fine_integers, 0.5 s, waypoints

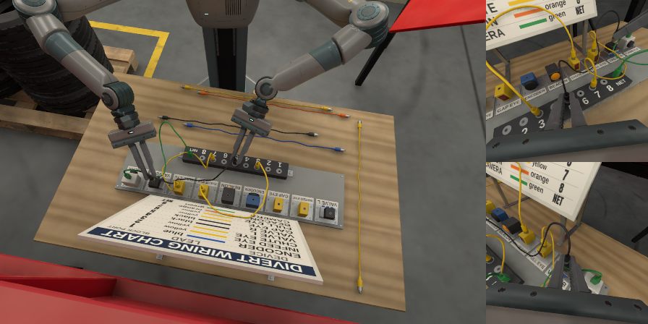R 791 -238 953, 67 23 -71, 32 -95 0, 13. L 725 45 922, 63 -38 -67, -52 -86 0, 14. Base. Camera 1111 37 1773, -40 3 -92, 3 100 2
79108,-23765,95264,-27553,-4490,-11407,1299,72493,4476,92250,25958,-7242,11449,1358,0,0,0

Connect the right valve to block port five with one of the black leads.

79437,-23763,93934,-27550,-4475,-11405,0,72525,4521,90493,26235,-7292,10993,29,8,8,-1
